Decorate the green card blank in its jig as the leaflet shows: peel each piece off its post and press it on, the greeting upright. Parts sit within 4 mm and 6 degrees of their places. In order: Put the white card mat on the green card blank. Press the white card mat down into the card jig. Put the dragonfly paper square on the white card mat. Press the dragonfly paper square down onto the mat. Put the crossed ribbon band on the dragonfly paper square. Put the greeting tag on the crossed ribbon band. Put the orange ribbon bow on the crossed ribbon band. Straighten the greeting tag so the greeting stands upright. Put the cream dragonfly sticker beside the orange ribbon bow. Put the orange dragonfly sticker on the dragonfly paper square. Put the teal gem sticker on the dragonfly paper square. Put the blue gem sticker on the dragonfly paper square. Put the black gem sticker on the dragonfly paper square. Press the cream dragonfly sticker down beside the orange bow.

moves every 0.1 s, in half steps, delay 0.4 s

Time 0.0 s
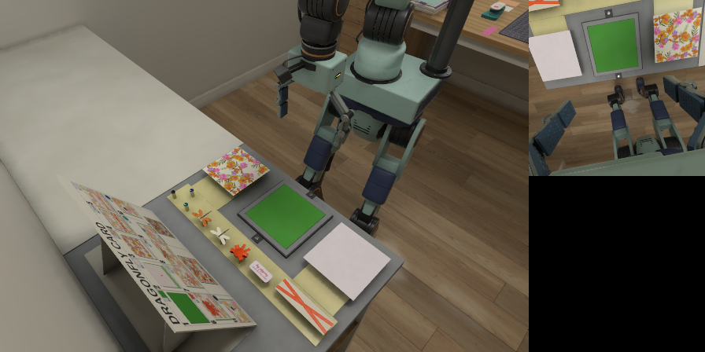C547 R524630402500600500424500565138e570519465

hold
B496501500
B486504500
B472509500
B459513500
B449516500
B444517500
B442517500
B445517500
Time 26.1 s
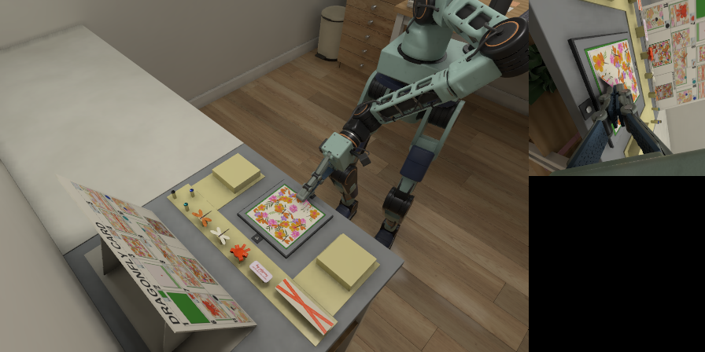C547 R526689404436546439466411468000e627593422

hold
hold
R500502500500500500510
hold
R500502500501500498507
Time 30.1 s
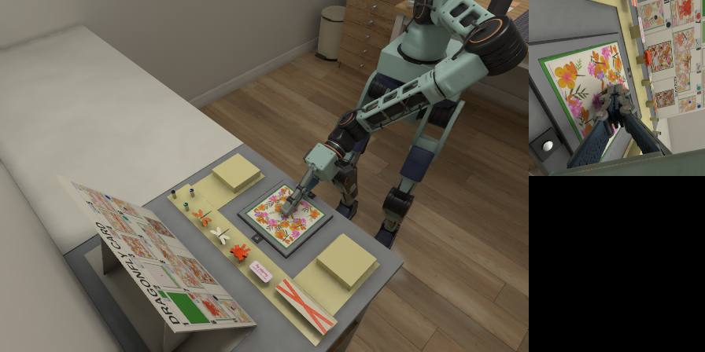C547 R515688393438552441462415464000e618587423

R528472481526500473500
R521478482518498483500
R518492483514498487500
R522498480511500488500e390484573
R516492479508500489500e401496565
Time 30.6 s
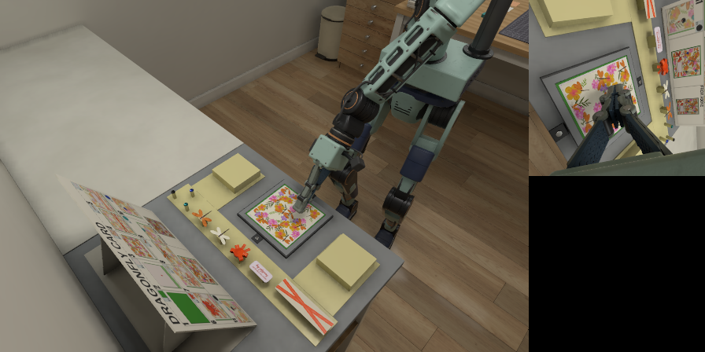C547 R523679388457580459441440446000e602554441

R519494481508498489500
R525498484509498487500
R526502482510498485500
R526502482512500486540e472522505
R545506463520500479540e475544484
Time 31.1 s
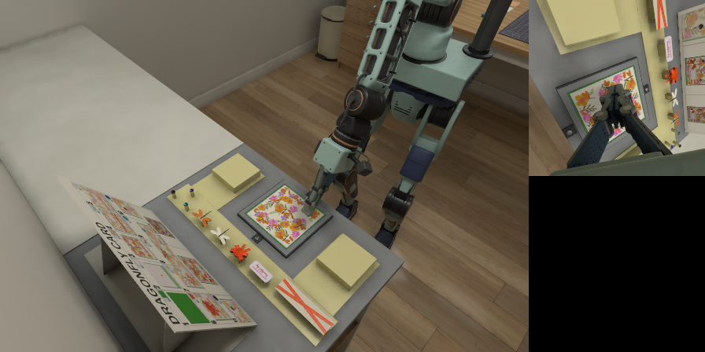C547 R527676383465588468436452440000e579549457

R577510437531500467540
R585512430534500462540
R579512438532498465532
R556508460522498476500
R527506483
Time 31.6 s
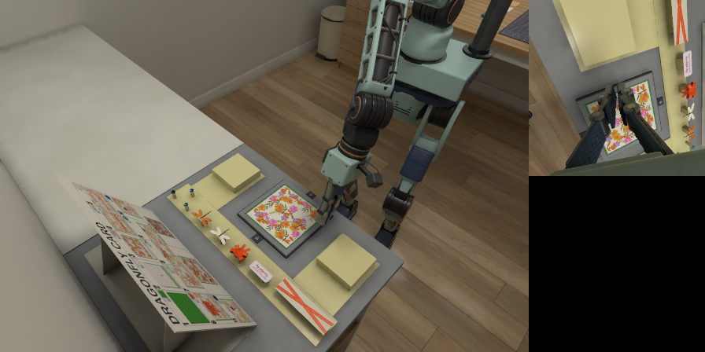C547 R539677374482597484429476434018e570561455

hold
hold
hold
B504500500
B515500500
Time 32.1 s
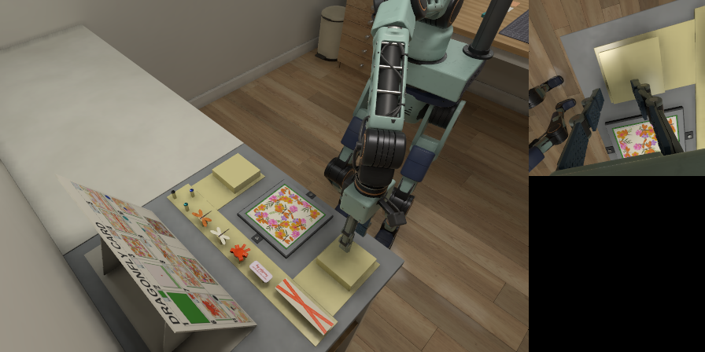C547 R550679364501600501427501431050e571578443

B530500501
B543500501
B554500501
B559499501
B559499502
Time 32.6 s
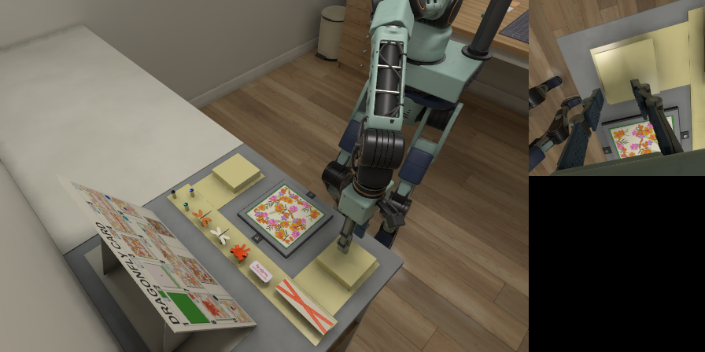C547 R547678360500600500428500431050e567578439

B556500502
B548500501
B536500501
B523500501
hold
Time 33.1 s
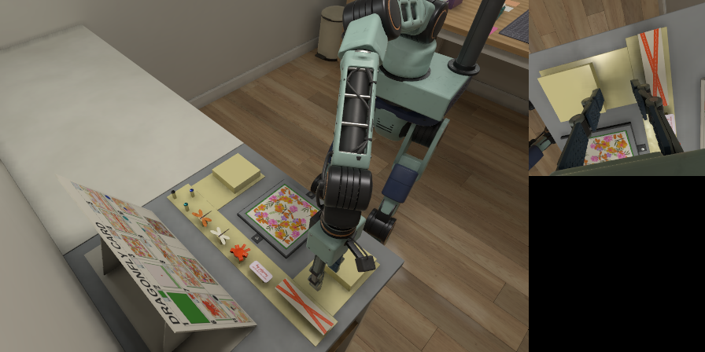C547 R527679336500600500428500431050e548578415

hold
hold
hold
hold
hold
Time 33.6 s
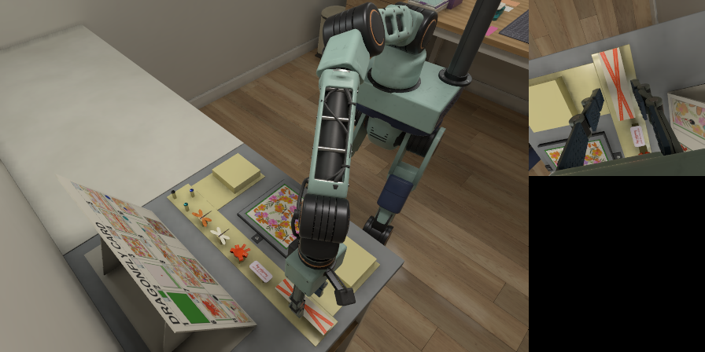C547 R521679328500600500428500431050e541578407

R500502500
R494514499500502500500
R487526500
R488528501500502500500
R496522500
R498514499
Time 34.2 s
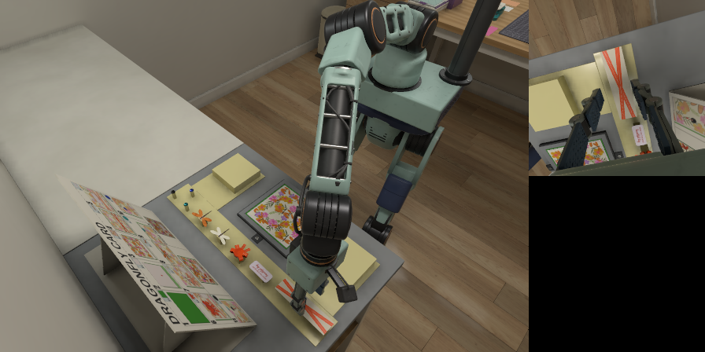C547 R521679328500600500428500431050e541579407

R500512500
hold
hold
hold
R500500500500500500492
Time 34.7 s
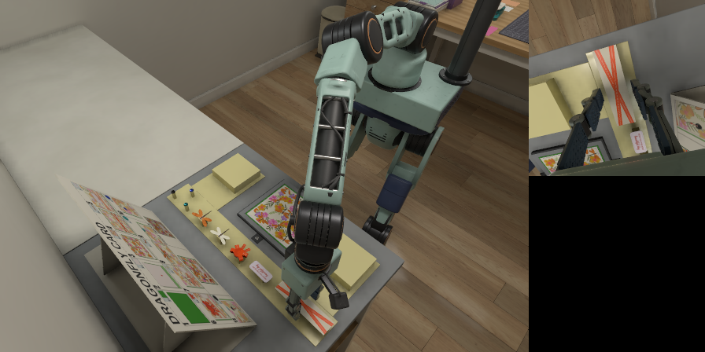C547 R519685328500600500427500432050e541582406

hold
hold
hold
R500500500500500500489
hold
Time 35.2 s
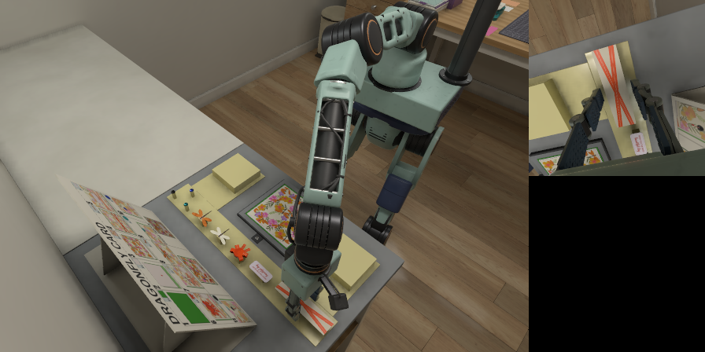C547 R519685328500600500427500432048e541582406

hold
hold
R500500500500500500494
hold
hold
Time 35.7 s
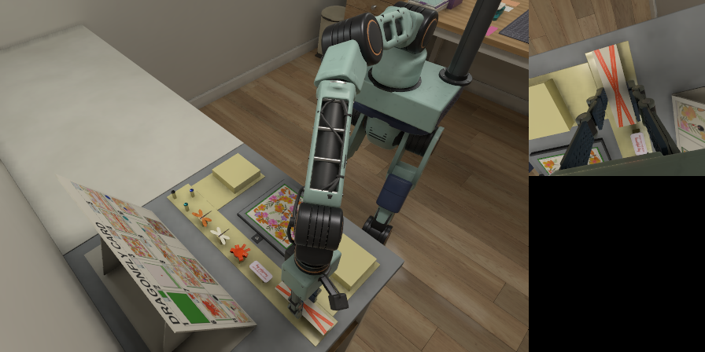C547 R519685328500600500427500432035e541582406

hold
hold
hold
R502500501
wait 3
R500488500
R500476504
R500474525
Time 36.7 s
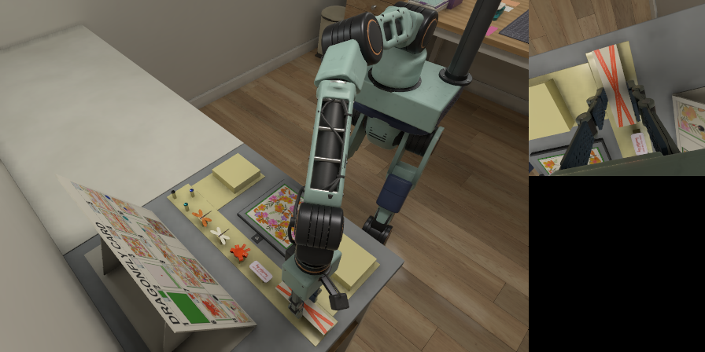C547 R519685328500600500427500432035e541582406

R500478550
R497488585
R497496614
R499500629
R500500630
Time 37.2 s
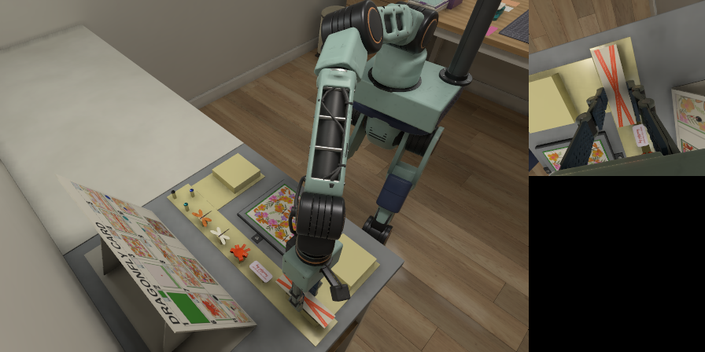C547 R519681333500600500427500432035e539574411

R499502632
R499504632
R500504634e498450576
R501504628e500456572
R501510607e502470556
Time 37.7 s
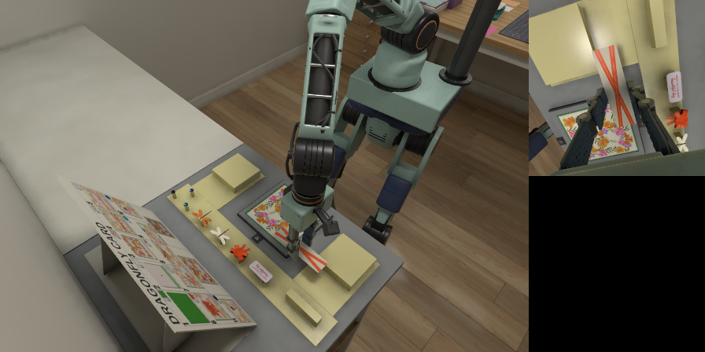C547 R519680366499600499427499432035e535553432

R499518577e499486531
R498528542e492504507
R499530515e489514492
R502520501
R501506498
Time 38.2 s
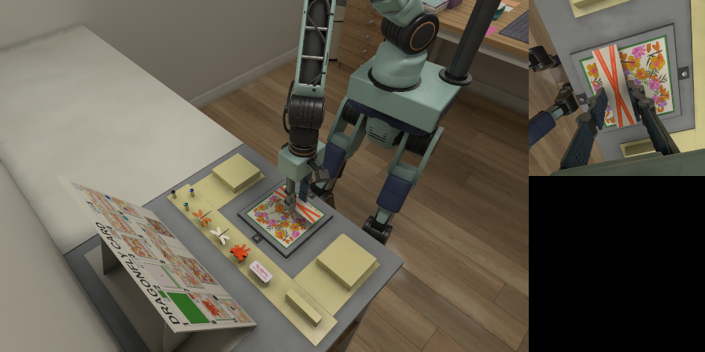C547 R520682395500600499427499432035e536543447

hold
hold
R500506500
R501510498499500502500
R501510498
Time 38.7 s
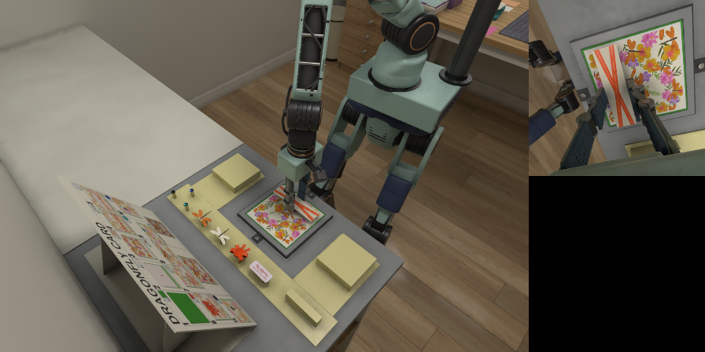C547 R520687399500600500427500431035e534545447

R501508498500498500509
R500504500500498500500
R498500499500500500510
R500500500500500500503
R500500500
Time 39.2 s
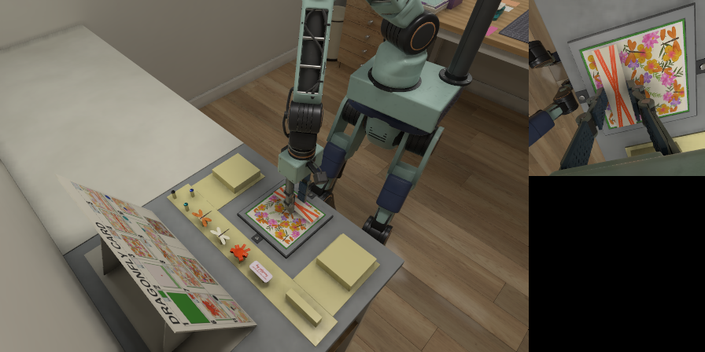C547 R520689399500600500427500431035e534545445

R500494500
R500488500
R500492500
R500500500
R501502498500500500481
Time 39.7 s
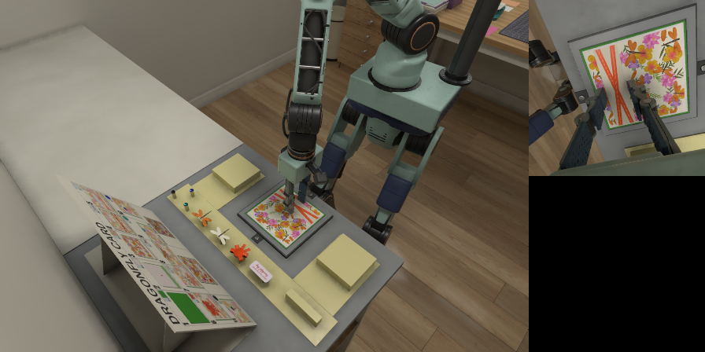C547 R520689399500600500428500431039e534545445

hold
R500500500
hold
R500502500
R500508500
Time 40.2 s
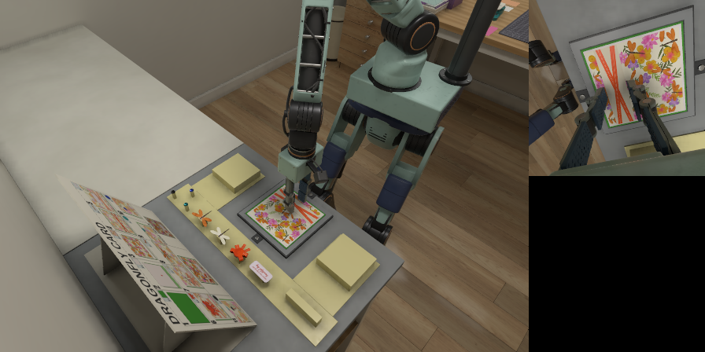C547 R520688399500600500428500431029e534545446

R498516499
hold
hold
R498494499
R497480494500500500516
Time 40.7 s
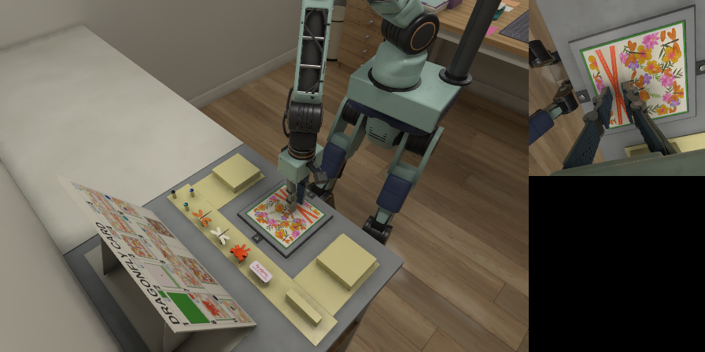C547 R520689399500600500428500431020e534546445

R487462470
R473454440
R460470410
R452490390
R449498384
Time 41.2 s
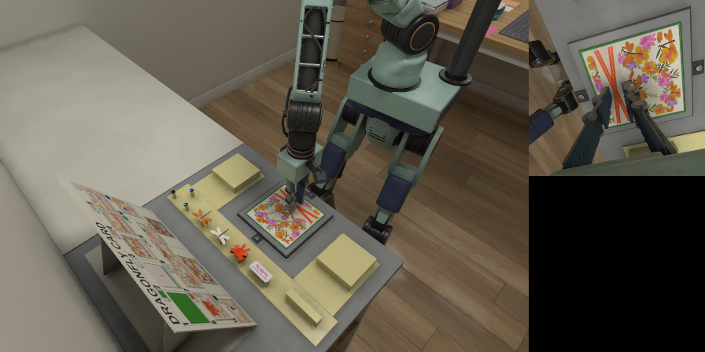C547 R519685396500600500428499431031e535545446

R447498383
R448498386
R451500389
R460500410
R470500434
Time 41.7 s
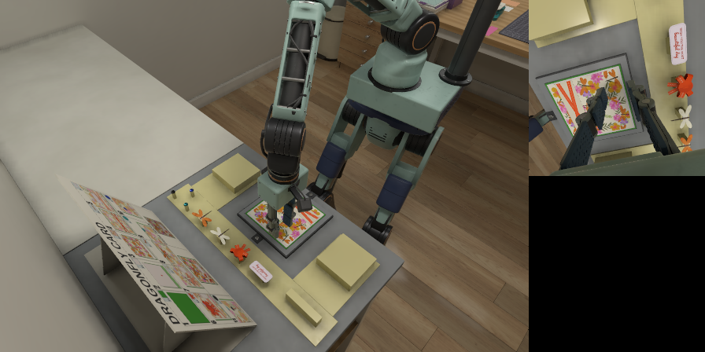C547 R506680368500600501428501431036e529558434

R482500465
hold
hold
R500498500499502502500
hold
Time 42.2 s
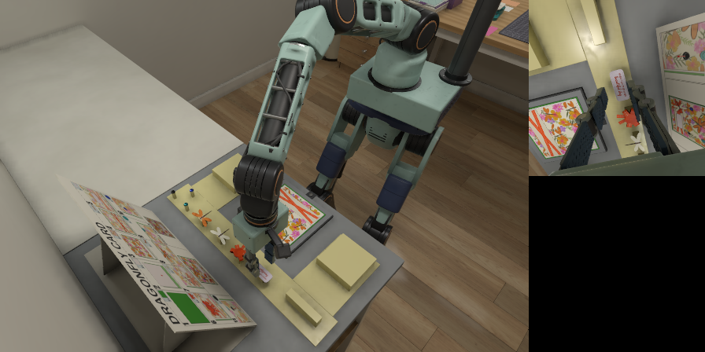C547 R496680348501600501428501431036e529574421

hold
R500512500
R500522500
R500522500
R500514500497500501500
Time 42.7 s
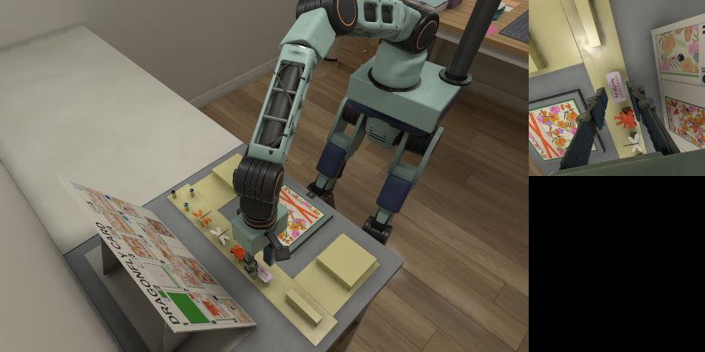C547 R496680347500600500427500432036e529574420

R500512500
R499508502
R500506500
hold
hold
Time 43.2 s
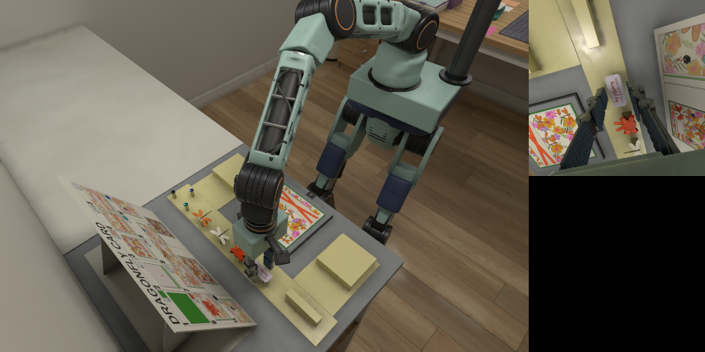C547 R496685347499600499427499432036e529576420

R500500500500500500495
hold
hold
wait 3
R500500500500500500489
hold
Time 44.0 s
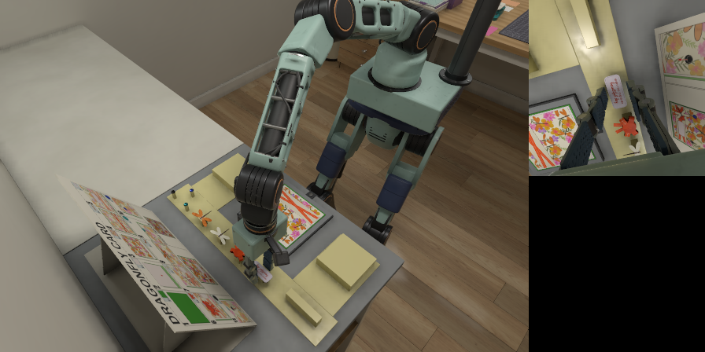C547 R496686347499600499427499432036e529577420

hold
hold
hold
R502500501500500500495
hold
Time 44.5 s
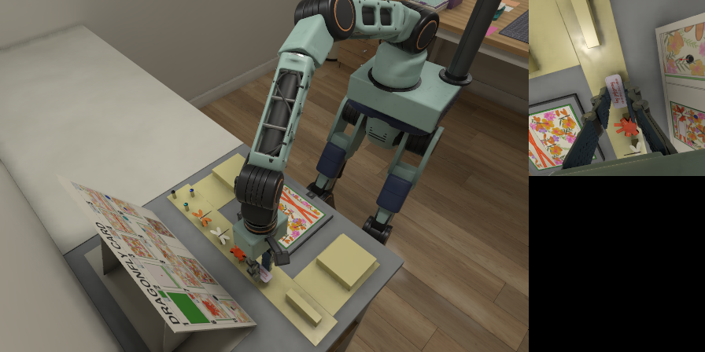C547 R496685347499600499427499432024e529577420

hold
hold
R500488500
R503478504
R508474523e497468523
R516478545e493454537
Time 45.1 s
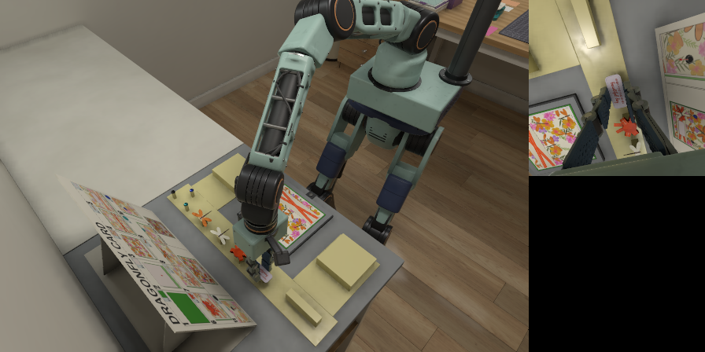C547 R496685347499600499427499432023e529576420

R526490578
R539502605501500498500
R545506620
R544508624
R546508625
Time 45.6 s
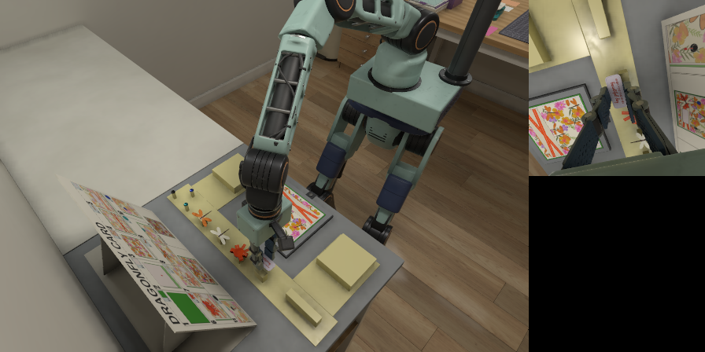C547 R499681354499600499427498432023e528570425

R545508620
R539508601504498497500
R530512580
R518520551
R508524523
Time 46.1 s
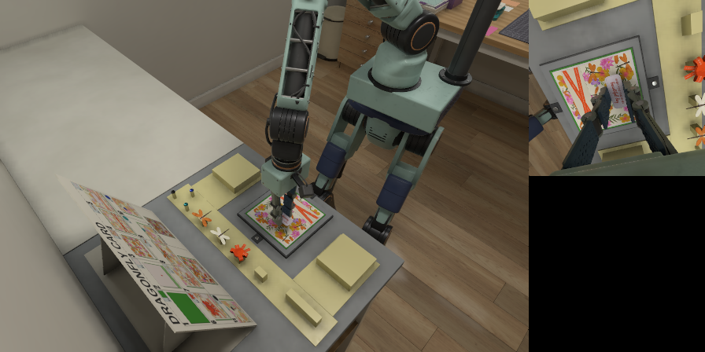C547 R511682386499600498427498432023e532550442

R502518508
hold
R500500500
hold
hold
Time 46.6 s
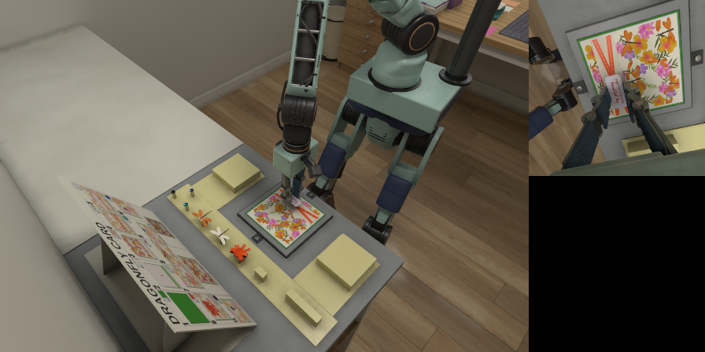C547 R517687401500600500428500431023e534544448

R500504500
R500508500
R500510500
R500508500500502500510
hold
R500500500500500500503
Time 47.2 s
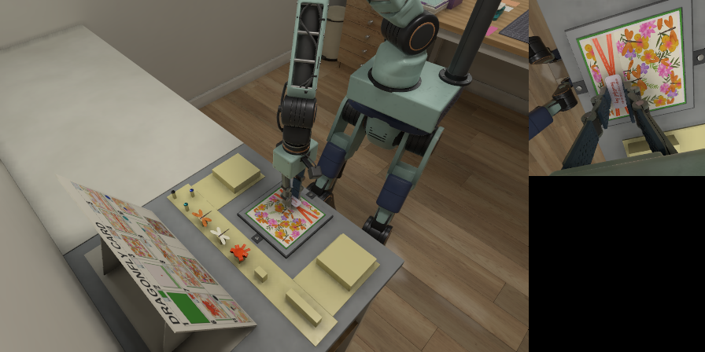C547 R517688402500600500428500431023e533545448

hold
hold
hold
hold
R500494500
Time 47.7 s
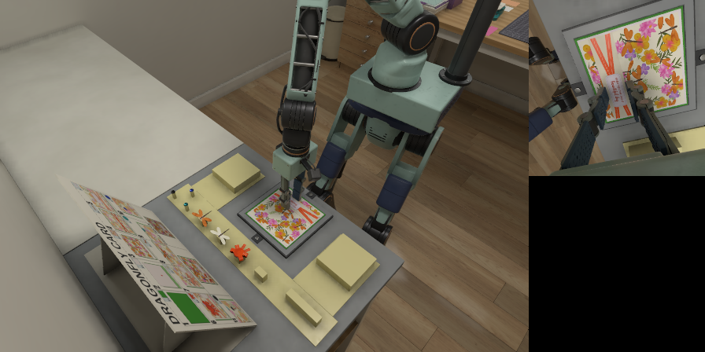C547 R517689402500600500427500431029e533545447

R500488500
hold
hold
hold
R501500498500500500483
hold
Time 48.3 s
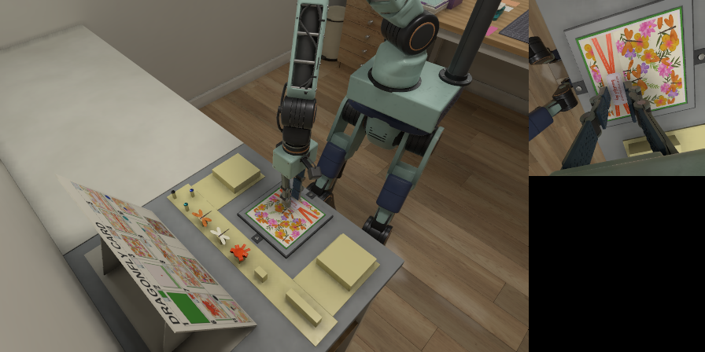C547 R517687402500600500427500431026e534545448

hold
hold
hold
hold
R500506500
R500514500
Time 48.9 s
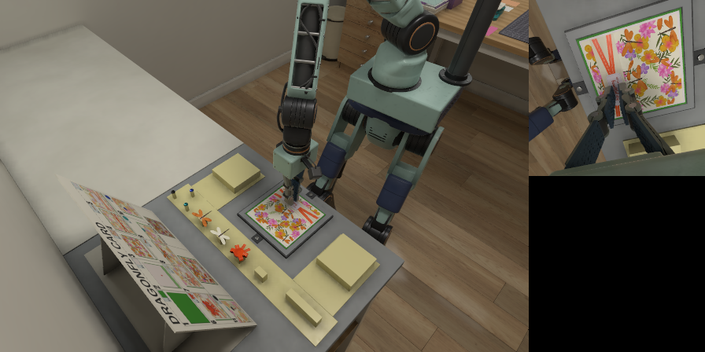C547 R517687401500600500427500431009e534545448

R498514499
R498508499
hold
hold
R500494500
R496480495500502500540
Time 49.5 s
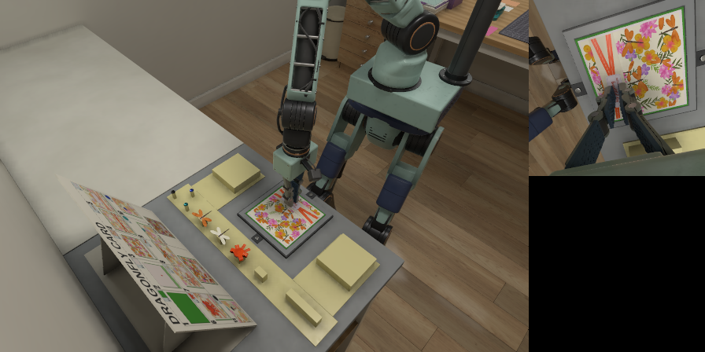C547 R517689401500600500427500431009e533546447

R481462476500518500540e502490513
R462454452500536500540
R449468434500560500539
R445486425500576500500
R443496424500582500500
R442496426499582502500
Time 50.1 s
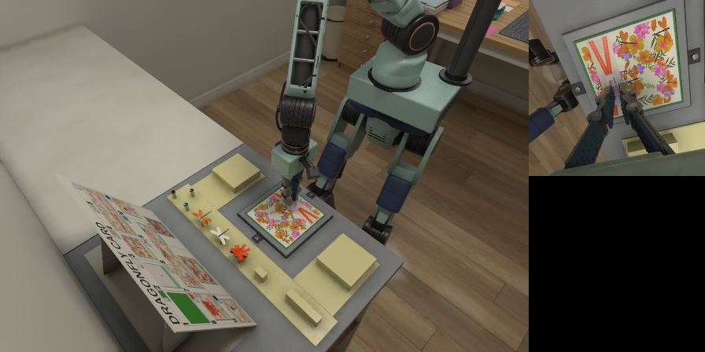C547 R514683398500600500421500438021e534544448

R442496426499582502500
R442496426497582501500
R441498425499582502500
R445496429499578502500
R456498442499564502500
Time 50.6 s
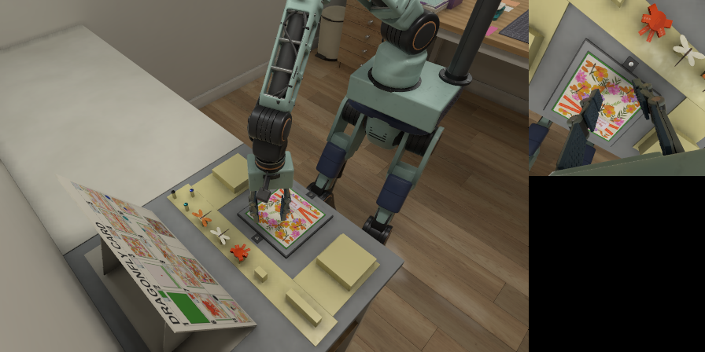C547 R500680380500600500400500499055e533552437

R467498460499546502500
R483498477499524502500
hold
R500500500499502502500
R499502502499500502500
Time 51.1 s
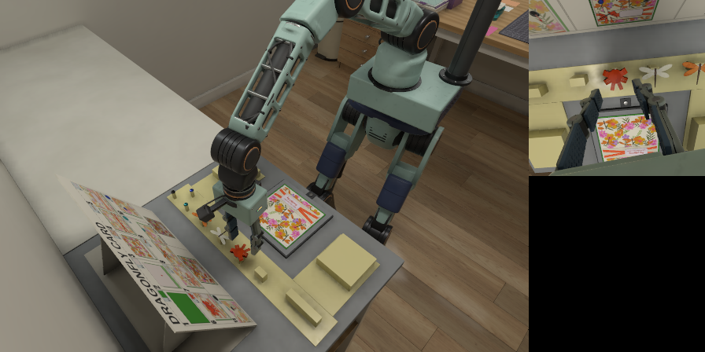C547 R485679361501600500427500568055e532568421

hold
hold
R498510499
R497520501
R497522501500502500500
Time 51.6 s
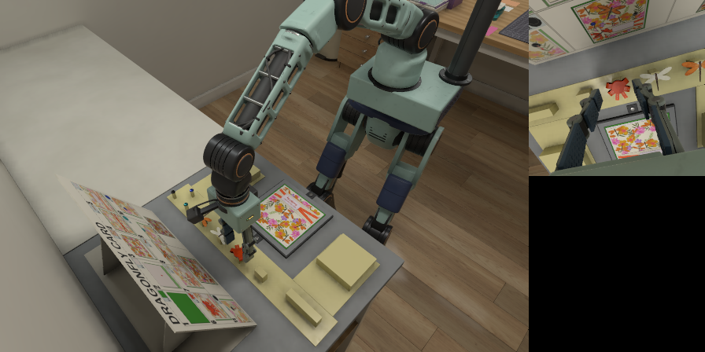C547 R483679359500600500432500573055e532569420

R497516501
R500510500
R500508500
hold
hold
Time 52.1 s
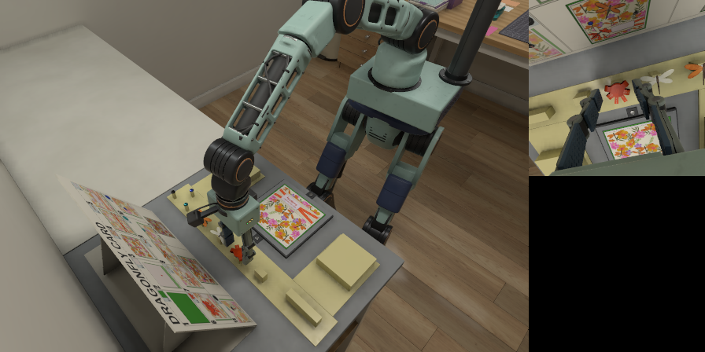C547 R483683359500600500432500573055e532571420

R500500500501500503494
hold
R500500500500500500500
hold
hold
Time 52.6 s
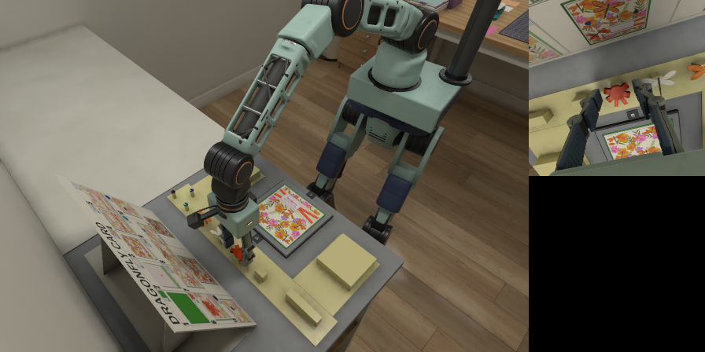C547 R483684359500600500432500573055e532572419

hold
R502500501500500500488
hold
hold
hold
hold
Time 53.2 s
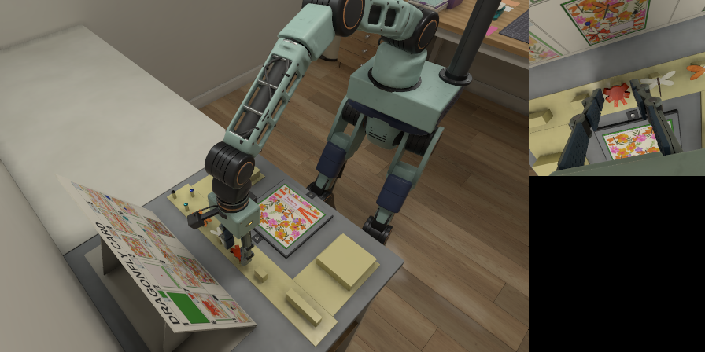C547 R483684359499600500432499573049e532571419

hold
R500500500500500500492
hold
hold
hold
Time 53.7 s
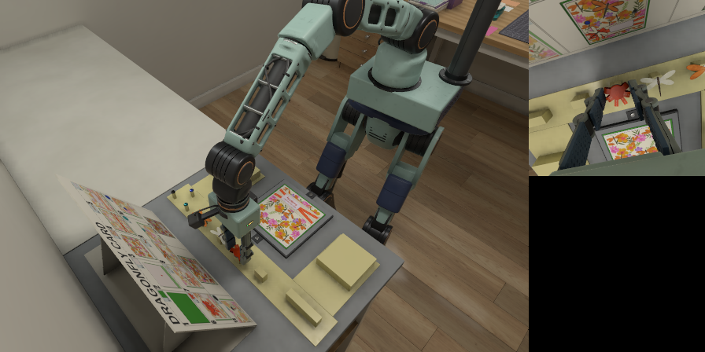C547 R483684359499600500432499573042e532571419

hold
R500490500
R502478501
R517474511
R534480525
R559494546
R582506563e527430535
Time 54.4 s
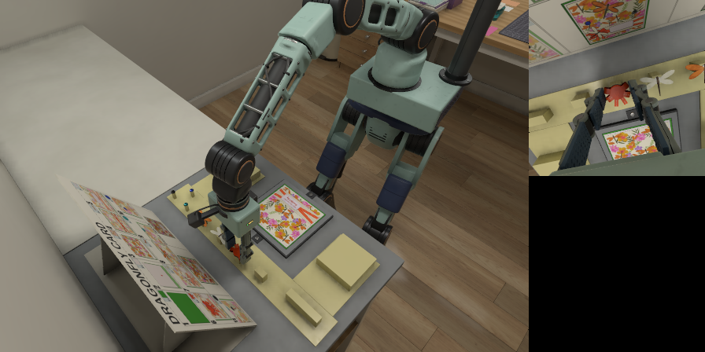C547 R483682359499600500432499573042e532570420

R595510572
R599510574
R601512575
R597514573
R584514563
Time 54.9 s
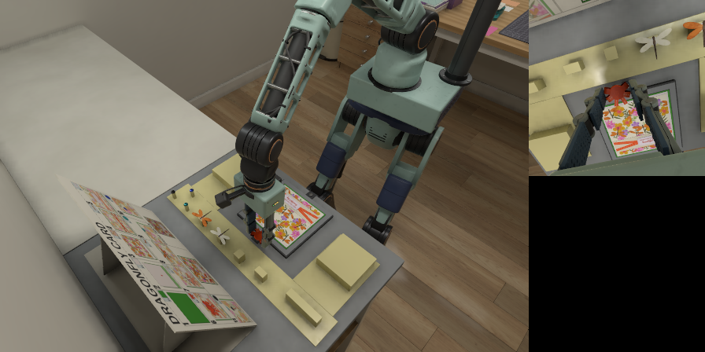C547 R498680370498600499432499573042e537556425

R565512549
R538516530
R517520514
R507516504
hold
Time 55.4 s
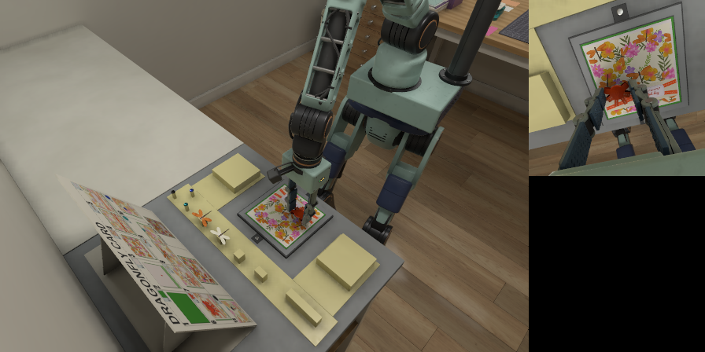C547 R524684389498600499432499573042e550541432

R500500500
hold
hold
R504504500
R506508501498498499500
R504510502
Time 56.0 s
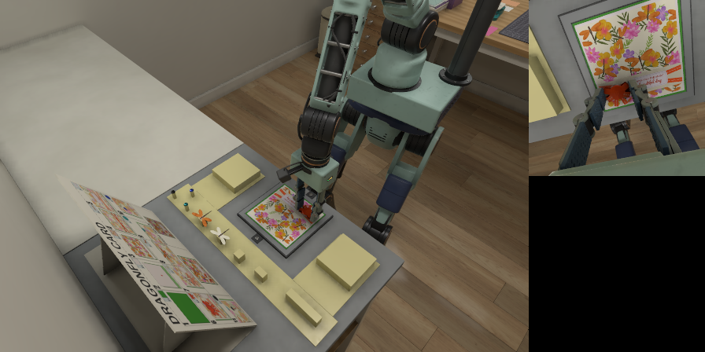C547 R527687391499600500432499573042e550541431

R500508500
R500506500
R500502500
hold
hold
